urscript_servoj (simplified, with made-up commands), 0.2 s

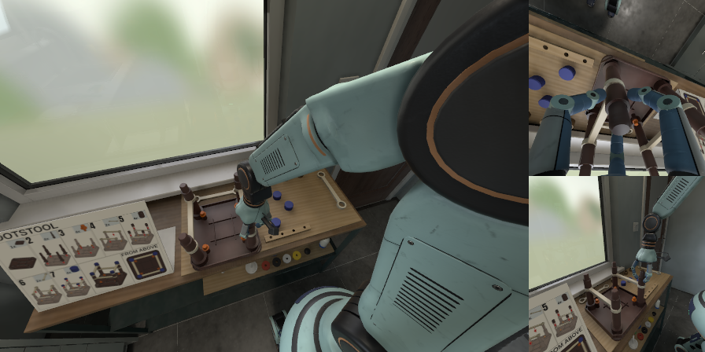R joints -22 5 134 8 32 -66, 313 153 200, 4 12 -99, 14 98 13, 38, tips 0 -26 146, 23 13 146, -24 14 146. Torso joints 313. Base. Camera 44 187 743, 63 -19 -75, -29 -96 0
servoj([-0.3796, 0.0886, 2.3332, 0.1333, 0.5655, -1.1560])
rq_move(188)
set_thumb([0.000, -0.026, 0.146])
set_index([0.023, 0.013, 0.146])
set_middle([-0.024, 0.014, 0.146])
set_torso([0.313])
set_base([0.000, 0.000, 0.0000])

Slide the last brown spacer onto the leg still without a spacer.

servoj([-0.3796, 0.0897, 2.3338, 0.1336, 0.5637, -1.1565])
rq_move(180)
set_thumb([0.000, -0.029, 0.146])
set_index([0.025, 0.014, 0.146])
set_middle([-0.025, 0.015, 0.146])
set_base([0.000, 0.000, -0.0001])
